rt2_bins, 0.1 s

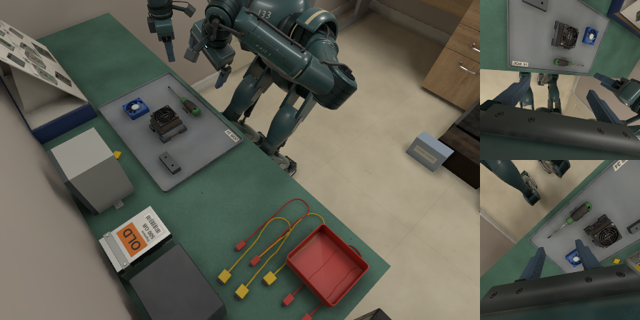R 409 -65 199, 0 0 -100, 46 89 0, 59. L 418 154 272, 1 -43 -90, 1 -90 43, 110. Base. Camera 769 726 778, -36 -45 -82, -77 64 -1

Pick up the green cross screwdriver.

0 128 131 119 128 127 106 152 128 128 128 128 128 128 0 128 128 128
